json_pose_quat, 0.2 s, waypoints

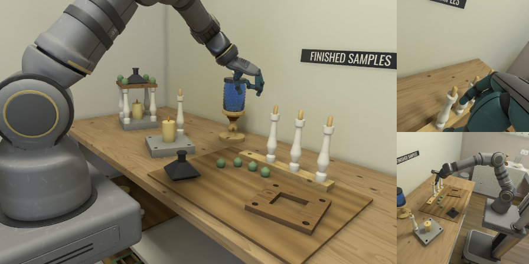R 620 54 1059, 37 18 -91, 44 -90 0, 25, tips 12 13 104, 13 65 105, 6 37 62. Base. Camera -38 -480 1199, 63 72 -30, 76 -65 2
{"arm": {"position": [0.620, 0.054, 1.059], "rotation": [0.048, -0.953, -0.218, -0.204], "gripper": 0.025, "thumb": [0.012, 0.013, 0.104], "index": [0.013, 0.065, 0.105], "middle": [0.006, 0.037, 0.062]}, "base": [0.000, 0.000, 0.000]}

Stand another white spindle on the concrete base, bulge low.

{"arm": {"position": [0.645, -0.014, 1.033], "rotation": [0.040, -0.960, -0.176, -0.212], "index": [0.012, 0.066, 0.105], "middle": [0.006, 0.037, 0.061]}}
